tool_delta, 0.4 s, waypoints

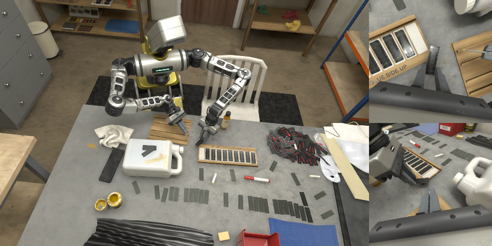R 53 1063 716, 58 56 -60, -64 -14 -75, 1. L 160 1106 702, -22 95 -23, -75 -1 66, 23. Base. Camera 1848, 4 81 59, 100 -4 0

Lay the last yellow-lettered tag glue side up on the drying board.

R508510489489506428499 L545470505522499439491 B500500500
